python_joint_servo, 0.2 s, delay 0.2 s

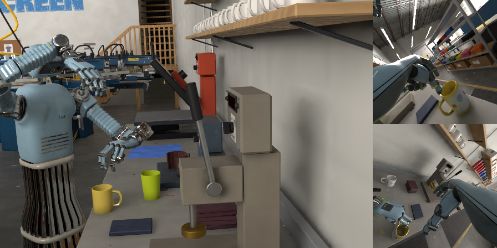R joints 106 59 -54 103 73 -96 64, 539 -81 473, 0 0 -100, 100 0 0, 108, tips 16 23 126, 25 155 127, 7 155 127, -11 156 122, -28 156 103. L joints 46 23 -17 77 93 -66 -57, 569 -49 167, 7 -40 -92, -17 90 -40, 40, tips 16 -61 127, 26 -117 127, 7 -117 127, -9 -63 72, -21 -61 63. Torso joints 454. Camera 1884 -1053 643, -65 73 -19, 75 66 -4
right.servo_j([1.856, 1.038, -0.947, 1.802, 1.281, -1.679, 1.125])
right.gripper.move(0.108)
right.move_thumb(0.016, 0.023, 0.126)
right.move_index(0.025, 0.155, 0.127)
right.move_middle(0.007, 0.155, 0.127)
right.move_ring(-0.011, 0.156, 0.122)
right.move_little(-0.028, 0.156, 0.103)
left.servo_j([0.804, 0.404, -0.297, 1.336, 1.627, -1.154, -0.989])
left.gripper.move(0.040)
left.move_thumb(0.016, -0.061, 0.127)
left.move_index(0.026, -0.117, 0.127)
left.move_middle(0.007, -0.117, 0.127)
left.move_ring(-0.009, -0.063, 0.072)
left.move_little(-0.021, -0.061, 0.063)
torso.move(0.454)

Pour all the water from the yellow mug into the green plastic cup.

right.servo_j([1.856, 1.038, -0.947, 1.802, 1.282, -1.678, 1.124])
left.servo_j([0.790, 0.362, -0.303, 1.255, 1.637, -1.148, -1.093])
left.move_thumb(0.016, -0.060, 0.127)
left.move_middle(0.007, -0.118, 0.127)
left.move_little(-0.020, -0.061, 0.063)
